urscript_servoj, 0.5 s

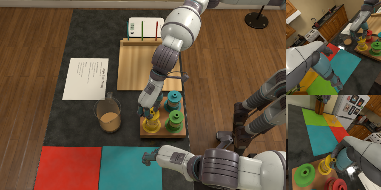R joints 101 -3 -93 69 86 -55 25, 678 368 166, -12 1 -99, 62 79 -7, 15, tips 22 40 152, 29 76 154, 6 75 153. L joints -5 100 19 89 111 -61 -18, 598 639 296, -1 -1 -100, -95 32 0, 119, tips 21 14 152, 30 -130 154, 6 -130 154. Torso joints 567. Base. Camera 660 901 1125, 6 -54 -84, -99 -12 1
servoj([1.7541, -0.0595, -1.6275, 1.2003, 1.5087, -0.9652, 0.4328]) # right
rq_move(223) # right
set_thumb([0.022, 0.040, 0.152]) # right
set_index([0.029, 0.076, 0.154]) # right
set_middle([0.006, 0.075, 0.153]) # right
servoj([-0.0860, 1.7418, 0.3260, 1.5604, 1.9331, -1.0701, -0.3143]) # left
rq_move(0) # left
set_thumb([0.021, 0.014, 0.152]) # left
set_index([0.030, -0.130, 0.154]) # left
set_middle([0.006, -0.130, 0.154]) # left
set_torso([0.567])
set_base([0.000, 0.000, 0.0000])

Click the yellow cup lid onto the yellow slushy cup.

servoj([1.7312, -0.0528, -1.6281, 1.2058, 1.5005, -0.9508, 0.4365]) # right
rq_move(255) # right
set_thumb([0.022, 0.047, 0.150]) # right
set_index([0.029, 0.071, 0.153]) # right
set_middle([0.006, 0.073, 0.152]) # right
servoj([-0.0867, 1.7430, 0.3262, 1.5609, 1.9334, -1.0693, -0.3136]) # left
set_base([0.000, 0.000, 0.0003])
